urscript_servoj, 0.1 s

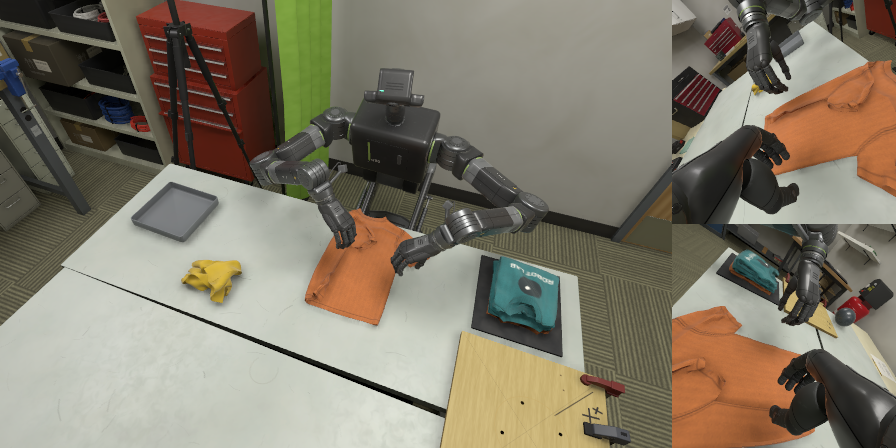R joints 98 25 -57 96 85 -82 -1, 545 -10 132, 0 0 -100, 36 93 0, 30, tips 15 25 125, 21 70 125, 4 70 126, -12 70 122, -28 72 109. L joints 106 55 -71 95 109 -76 -30, 556 208 122, 0 0 -100, -34 94 0, 35, tips 15 -22 124, 21 -72 125, 4 -72 125, -13 -72 121, -28 -74 109. Torso joints 103. Base. Camera 1280 261 1026, -63 -25 -73, -39 92 2
servoj([1.7155, 0.4440, -0.9967, 1.6816, 1.4863, -1.4394, -0.0248]) # right
rq_move(175) # right
set_thumb([0.015, 0.025, 0.125]) # right
set_index([0.021, 0.070, 0.125]) # right
set_middle([0.004, 0.070, 0.126]) # right
set_ring([-0.012, 0.070, 0.122]) # right
set_little([-0.028, 0.072, 0.109]) # right
servoj([1.8577, 0.9586, -1.2355, 1.6529, 1.9095, -1.3236, -0.5205]) # left
rq_move(163) # left
set_thumb([0.015, -0.022, 0.124]) # left
set_index([0.021, -0.072, 0.125]) # left
set_middle([0.004, -0.072, 0.125]) # left
set_ring([-0.013, -0.072, 0.121]) # left
set_little([-0.028, -0.074, 0.109]) # left
set_torso([0.103])
set_base([0.000, 0.000, 0.0000])

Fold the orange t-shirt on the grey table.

servoj([1.7288, 0.4121, -1.0035, 1.5651, 1.4655, -1.4283, -0.0739]) # right
rq_move(173) # right
set_thumb([0.015, 0.024, 0.125]) # right
set_middle([0.004, 0.069, 0.126]) # right
servoj([1.8621, 1.0481, -1.2418, 1.7161, 1.9807, -1.3533, -0.6076]) # left
rq_move(161) # left
set_little([-0.028, -0.073, 0.109]) # left
set_base([0.000, 0.000, 0.0001])
